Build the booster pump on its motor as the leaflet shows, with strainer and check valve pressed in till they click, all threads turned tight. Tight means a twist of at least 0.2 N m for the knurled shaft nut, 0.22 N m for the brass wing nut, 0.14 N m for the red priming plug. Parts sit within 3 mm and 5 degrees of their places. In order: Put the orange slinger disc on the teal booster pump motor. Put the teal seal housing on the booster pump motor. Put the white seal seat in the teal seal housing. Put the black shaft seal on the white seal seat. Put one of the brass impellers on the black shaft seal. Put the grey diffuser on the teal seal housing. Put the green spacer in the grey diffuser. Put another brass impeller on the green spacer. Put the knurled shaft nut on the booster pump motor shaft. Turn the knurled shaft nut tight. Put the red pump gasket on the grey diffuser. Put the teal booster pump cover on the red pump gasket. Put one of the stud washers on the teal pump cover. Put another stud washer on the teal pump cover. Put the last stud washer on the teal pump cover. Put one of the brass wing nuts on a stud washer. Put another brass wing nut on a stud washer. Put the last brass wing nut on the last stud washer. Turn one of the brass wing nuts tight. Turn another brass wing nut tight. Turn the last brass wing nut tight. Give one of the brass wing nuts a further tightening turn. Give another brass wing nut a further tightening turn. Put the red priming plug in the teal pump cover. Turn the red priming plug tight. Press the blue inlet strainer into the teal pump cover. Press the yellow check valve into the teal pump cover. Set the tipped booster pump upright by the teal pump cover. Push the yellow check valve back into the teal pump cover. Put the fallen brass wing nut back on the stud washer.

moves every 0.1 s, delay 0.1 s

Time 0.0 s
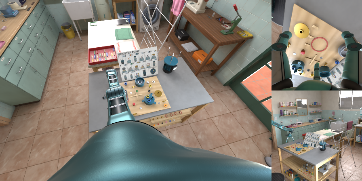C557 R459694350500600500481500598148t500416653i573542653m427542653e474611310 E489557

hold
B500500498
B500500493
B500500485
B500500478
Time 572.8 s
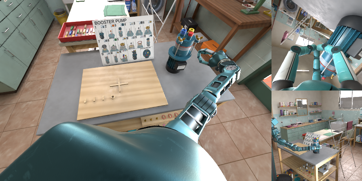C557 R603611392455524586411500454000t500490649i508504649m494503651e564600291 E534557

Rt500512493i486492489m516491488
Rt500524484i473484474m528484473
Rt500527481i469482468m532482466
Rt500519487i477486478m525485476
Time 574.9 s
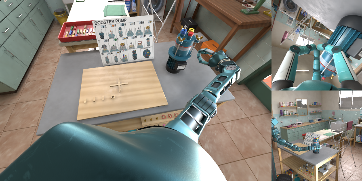C557 R603611392455524586411500454003t500488650i509505650m493504650e564600291 E534557

Rt500519490i478487483m523487482
Rt500528481i468481468m532481467
Rt500523485i472484473m529483472
Rt500515490i479488482m522487481
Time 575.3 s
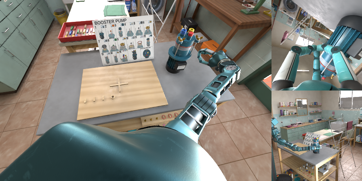C557 R603611392455524586411500454000t500493648i506503648m495503648e564600291 E534557

Rt500509494i486492489m516491488
Rt500503498i494496496m508495495
Rt500497501i501501501m501500500
Rt500495502i503502502m498501502
hold
Rt500500499i498499499m503498499
Rt500514492i482489487m519489486
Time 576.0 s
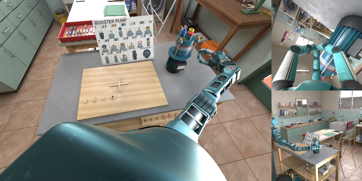C557 R603611392455524586411500454004t500488650i509505650m493504651e564600291 E534557

Rt500526483i469482472m531482470
Rt500526482i468482468m532481466
Rt500518487i475485477m527484474
Rt500512492i481489485m521488483
Rt500506496i489493492m513492490
Rt500500499i496498497m506497496
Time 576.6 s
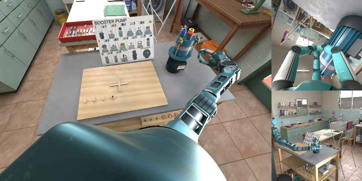C557 R603611392455524586411500454000t500493648i506503648m495503649e564600291 E534557

Rt500494502i503502502m498501501
hold
Rt500496502
Rt500506498i493496496m508495495
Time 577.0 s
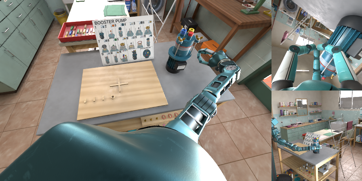C557 R603611392455524586411500454004t500488649i509505650m493504650e564600291 E534557

Rt500519490i478487483m523487482
Rt500529481i468481468m533481467
Rt500522485i472484473m529483471
Rt500515490i479488482m523487480
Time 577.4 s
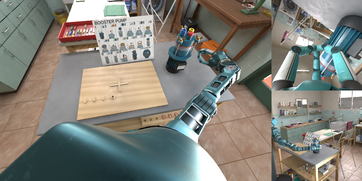C557 R603611392455524586411500454000t500493648i506503648m495503649e564600291 E534557

Rt500509494i486492489m516491487
Rt500503498i493496495m509495494
Rt500496501i501500501m501499500
Rt500494502i503502502m498501501
hold
Rt500500499i498499499m503498499
Rt500515492i482489487m519489486
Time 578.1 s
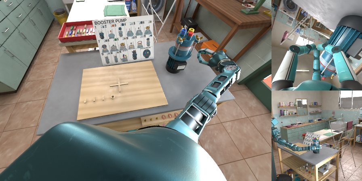C557 R603611392455524586411500454004t500487650i509505650m493504650e564600291 E534557

Rt500526483i469482472m531482471
Rt500525483i469482470m531482468
Rt500517489i476486479m525485477
Rt500510494i483490487m519489485
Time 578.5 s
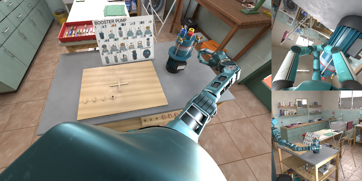C557 R603611392455524586411500454000t500493647i506503648m495503649e564600291 E534557

Rt500504497i490494493m511493492
Rt500498501i498499499m503498498
Rt500494503i503502502m498501501
Rt500495502
hold
Rt500510495i488493491m512493491
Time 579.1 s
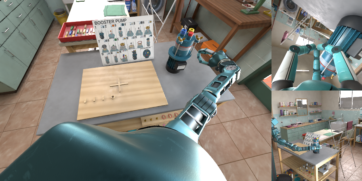C557 R603611392455524586411500454004t500487650i509505650m493504650e564600291 E534557

Rt500522487i474485478m526485477
Rt500528481i468481467m532481466
Rt500520487i474485476m527484475
Rt500513492i481489485m520488484
Rt500507496i488493492m513492491
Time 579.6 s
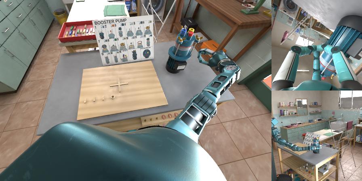C557 R603611392455524586411500454000t500493648i506503648m495503649e564600291 E534557

Rt500501499i495497497m506496496
Rt500494502i503502502m499501502
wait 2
Rt500506498i493496496m508495495
Rt500519490i478487483m523487481
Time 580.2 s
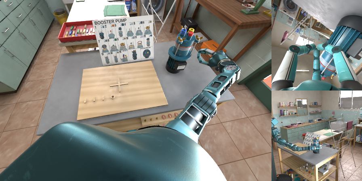C557 R603611392455524586411500454004t500487650i509505650m493504651e564600291 E534557

Rt500529481i467481468m532481466
Rt500522485i472484473m529483471
Rt500515490i479488482m523487480
Rt500509494i486492489m516491487
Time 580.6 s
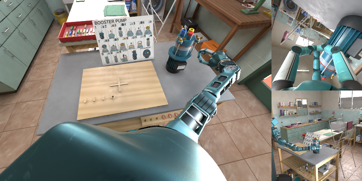C557 R603611392455524586411500454000t500493648i506504648m495503649e564600291 E534557

Rt500503498i493496495m509495494
Rt500496501i501500501m501499500
Rt500495502i503502502m499501501
hold
Rt500504498i493496496m507496495
Rt500518489i479488482m521488481
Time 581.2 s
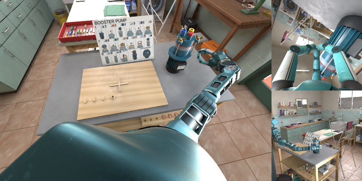C557 R603611392455524586411500454003t500488650i509505650m493504650e564600291 E534557

Rt500528481i468482468m531482467
Rt500522485i473484473m528484472
Rt500515490i480488483m522488481
Rt500508494i486492490m515491489
Rt500502498i493496496m508495495
Rt500496502i501500502m501500501
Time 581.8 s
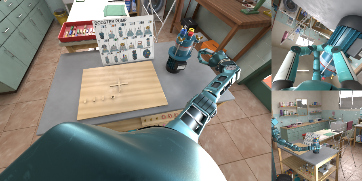C557 R603611392455524586411500454000t500492648i506504647m495503648e564600291 E534557

Rt500494502i503502502m498501502
Ri502501502
Rt500505498i493496496m507496495
Rt500519490i478487483m523487482
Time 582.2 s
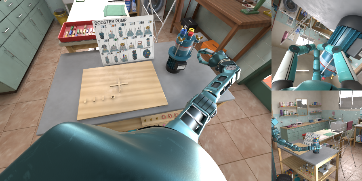C557 R603611392455524586411500454004t500487649i509505650m493504650e564600291 E534557

Rt500529481i468481467m533481466
Rt500522485i472484473m529483472
Rt500515490i479488482m523487480
Rt500509494i486492489m516491488
Rt500502498i493496495m508495494
Rt500496502i501500501m501499500
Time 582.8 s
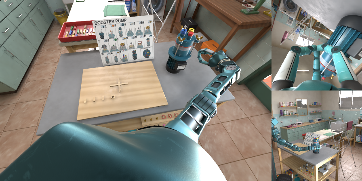C557 R603611392455524586411500454000t500493648i506504648m495503649e564600291 E534557

Rt500494502i503502502m498501501
hold
Rt500500501i499500500m501499500
Rt500514493i483490488m518490488
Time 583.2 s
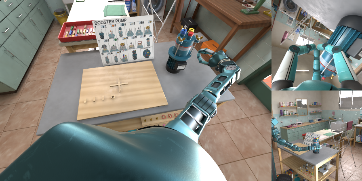C557 R603611392455524586411500454004t500487650i509505650m493504650e564600291 E534557

Rt500526484i470483474m530482473
Rt500526482i468482469m532481468
Rt500518488i475486479m526485477
Rt500512492i482490486m519489484
Rt500506496i490494492m512493491
Rt500499500i497498499m504498498
Rt500495502i503502502m498501501
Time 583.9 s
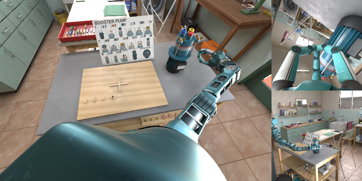C557 R603611392455524586411500454000t500492648i506504648m495503649e564600291 E534557

Rt500495502
Rt500497501
Rt500509495i488493491m512493491
Rt500522487i474485478m527485477
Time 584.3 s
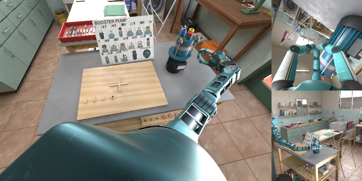C557 R603611392455524586411500454004t500487650i509505650m493504650e564600291 E534557

Rt500528481i468482468m532481467
Rt500521485i473484474m529484473
Rt500515490i479488482m522487481
Rt500509494i486492489m516491488
Rt500502498i493496496m509495495
Rt500496501i501500501m501499500
Rt500494502i503502502m498501502
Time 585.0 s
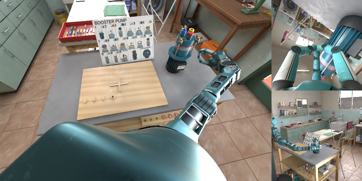C557 R603611392455524586411500454000t500492648i506504648m495503649e564600291 E534557

hold
Rt500501500i498499499m503498499
Rt500516492i481489487m519489486
Rt500527483i470483472m530482470
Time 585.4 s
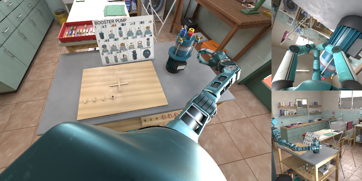C557 R603611392455524586411500454004t500487650i509505650m493504650e564600291 E534557

Rt500525483i470483470m531482468
Rt500517488i477487479m525486477
Rt500511493i484491487m518490485
Rt500505497i491495494m511494492
Rt500498500i498499499m503498498
Rt500494502i503502502m498501501
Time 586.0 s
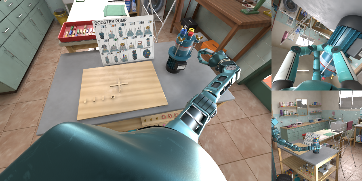C557 R603611392455524586411500454000t500492648i506504648m495503649e564600291 E534557

hold
hold
Rt500509496i490494493m511494493
Rt500521488i475486480m525485479
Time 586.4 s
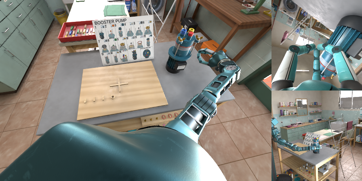C557 R603611392455524586411500454004t500487650i509505650m493504650e564600291 E534557

Rt500529481i468481468m533481467
Rt500521486i473484475m528484473
Rt500515490i480488483m522487481
Rt500508494i487492490m515491488
Rt500502498i494496496m508495495
Rt500496502i501501502m500500501
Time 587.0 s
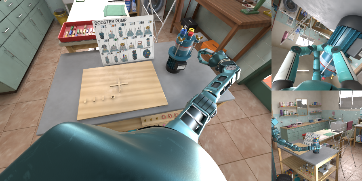C557 R603611392455524586411500454000t500493648i506503648m495503649e564600291 E534557

Rt500495502i503502502m499501501
Rm499501501
Rt500501499i498499498m503498498
Rt500515492i481489487m519489486
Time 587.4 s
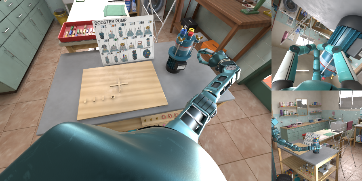C557 R603611392455524586411500454004t500488650i509505650m493504650e564600291 E534557

Rt500526483i470483472m530483471
Rt500525483i470483471m531482469
Rt500517489i477487480m525486478
Rt500511493i484491487m518490485
Rt500505497i491495494m511494492
Rt500498500i498499499m503498498
Rt500494502i503502502m499501501
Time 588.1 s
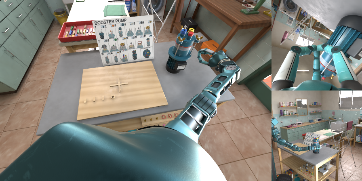C557 R603611392455524586411500454000t500493648i506504648m495503649e564600291 E534557

Rm499501501
Rt500497502
Rt500511495i487492491m514492490
Rt500524486i473484477m527484476
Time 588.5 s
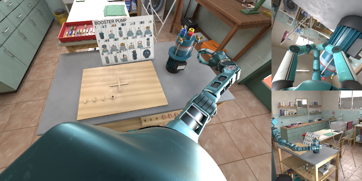C557 R603611392455524586411500454004t500487650i509505650m493504650e564600291 E534557

Rt500528481i468481468m532482467
Rt500519487i475485478m526485476
Rt500513491i482490485m520489483
Rt500506496i489494492m513493491
Rt500500499i496498498m506497497
Rt500494502i503502502m498501502
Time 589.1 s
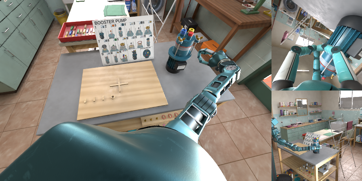C557 R603611392455524586411500454000t500493648i506504648m495503648e564600291 E534557

hold
hold
Rt500511495i487492491m514492490
Rt500523486i473484477m527484475
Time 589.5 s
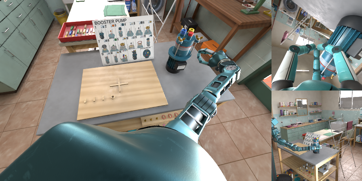C557 R603611392455524586411500454004t500487650i509505650m493504650e564600291 E534557

Rt500528481i468482468m532481466
Rt500519487i475485477m526485475
Rt500512492i482490486m520489484
Rt500506496i489494493m513493491
Rt500500499i496498498m506497497
Rt500494502i503502502m498501501
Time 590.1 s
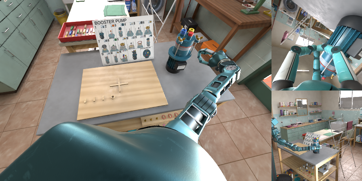C557 R603611392455524586411500454000t500492648i506503648m495503649e564600291 E534557

Rm499501501
hold
Rt500511495i487493491m514492490
Rt500523486i473484477m527484476
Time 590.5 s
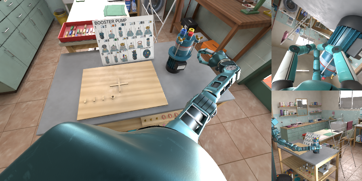C557 R603611392455524586411500454004t500487650i509505649m493504650e564600291 E534557

Rt500528481i468482468m532482467
Rt500519487i475485477m526485475
Rt500512492i482490486m520489484
Rt500506496i489494492m513493491
Rt500500499i496498498m506497497
Rt500494503i503502503m498501502
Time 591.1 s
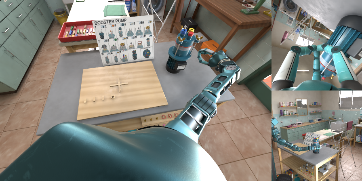C557 R603611392455524586411500454000t500493648i506503647m495503648e564600291 E534557

Rt500495502
hold
Rt500508496i490494493m511494493
Rt500521488i475486479m525485478
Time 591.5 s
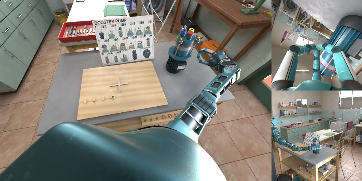C557 R603611392455524586411500454004t500487650i509505650m493504650e564600291 E534557

Rt500528481i467481467m533481466
Rt500521486i473485475m528484473
Rt500514491i480489484m521488482
Rt500508495i488493490m514492489
Rt500501498i495497496m507496495
Rt500495502i502501502m499500501
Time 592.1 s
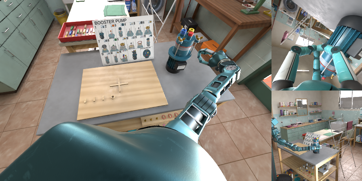C557 R603611392455524586411500454000t500493648i506503648m495503649e564600291 E534557

Rt500495502i503502502m499501501
Rt500496502i502501502
Rt500505498i493496495m508496495
Rt500519490i477487483m523487482
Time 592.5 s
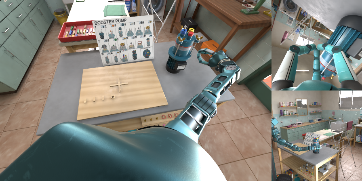C557 R603611392455524586411500454004t500488650i509505650m493504650e564600291 E534557

Rt500529481i467481468m532481467
Rt500523484i471483472m529483471
Rt500516489i478488481m523487479
Rt500510493i485492488m516490487
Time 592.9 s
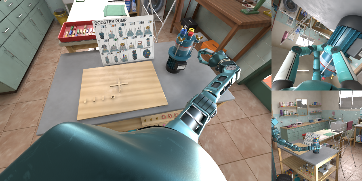C557 R603611392455524586411500454000t500493648i506504648m495503649e564600291 E534557

Rt500503498i492496495m509495494
Rt500497501i499500500m502499500
Rt500495502i503502502m499501502
hold
Rt500502498i495497497m506497496
Rt500516490i480488484m520488482
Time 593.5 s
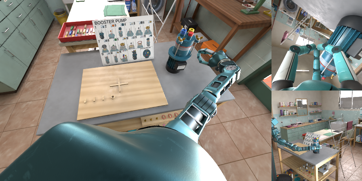C557 R603611392455524586411500454004t500488650i509505650m493504651e564600291 E534557

Rt500527481i469482469m531482467
Rt500523485i472484473m528484471
Rt500515490i479488482m522487480
Rt500509495i486492490m516491488
Rt500503498i492496495m509495494
Rt500496502i500500501m502499500
Rt500494503i503502503m498501502
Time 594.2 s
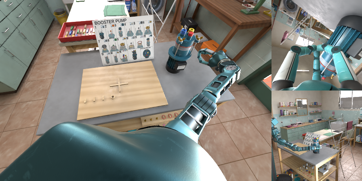C557 R603611392455524586411500454000t500492648i506504648m495503649e564600291 E534557

Rt500495502i502501502
Rt500503498i495497497m506497496
Rt500518490i480488484m521488483
Rt500528482i469482469m531482468
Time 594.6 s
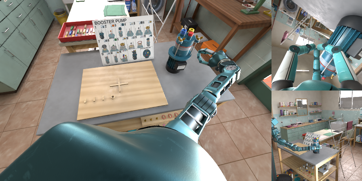C557 R603611392455524586411500454003t500488650i508505650m494504650e564600291 E534557

Rt500523485i472484472m528484471
Rt500516490i479488482m523487480
Rt500509494i486492489m516491488
Rt500503497i492496495m509495494
Rt500497501i500500501m502499500
Rt500494502i503502502m498501502
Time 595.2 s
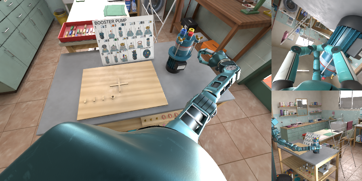C557 R603611392455524586411500454000t500492648i506504648m495503648e564600291 E534557

hold
Rt500499500i498499499m503498499
Rt500515492i482489487m519489486
Rt500526484i470483473m530482471
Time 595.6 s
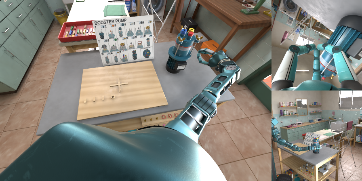C557 R603611392455524586411500454004t500487650i509505650m493504650e564600291 E534557

R500500499t500524484i471483471m530483468
R496502494499500497500t500517488i477487478m524486476
R491504486499501494500t500499498i496498495m504498494
R485507477499502491500t500484504i515509504m484509503
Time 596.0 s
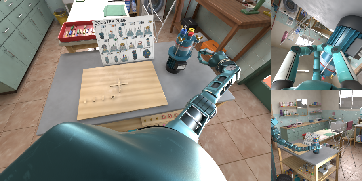C557 R603611391455525586411500454000t500493647i506503647m495503649e563602290 E534557

R481508471499503490500t500481505i519511506m480511505
R478508468498503489500i517510505
R478508468498503488500t500494502i508505503m491505503
R479509469498503488500t500500501i501501501m499501501
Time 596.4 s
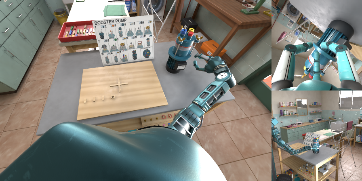C557 R596614379464533587410513458032t500476651i521512652m479512652e554620282 E534557

R478509469498503488500t500502500i498499500m502499500
R478509471498502488500t500502500
R478509474498502488500i498499500m502499500
R479510482498502489500t500501500i498499500
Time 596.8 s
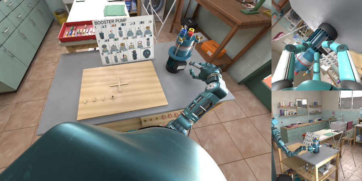C557 R587618366476542588412528462033t500476652i522513652m478513653e543633272 E534557

R480510493498501491500m502499499
R481510503498501492500t500501500i498499500
R484509509499501494500
R486508511499501496500
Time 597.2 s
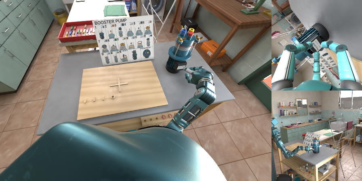C557 R579622362485547587416540464030t500477652i520512652m480512652e533639267 E534557

R489506511499501497500m501500500
R493504507500500498500
R497502503500500499500i499500500
Rt500501500
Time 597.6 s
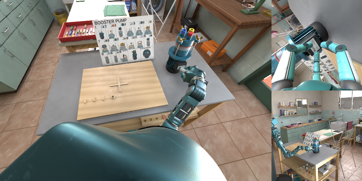C557 R574625366488548587418544464028t500478652i519511652m481511652e530640268 E534557

hold
hold
R500500503
R500500506
R499500507
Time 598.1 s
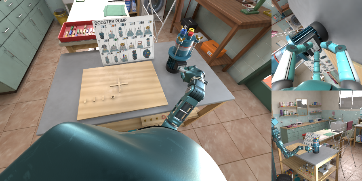C557 R574625366488549587418544464027t500479652i519511652m481511652e530640268 E534557

R499500507
R499501507
R499501507t500499501
R498502509t500502500i495497498m504498499
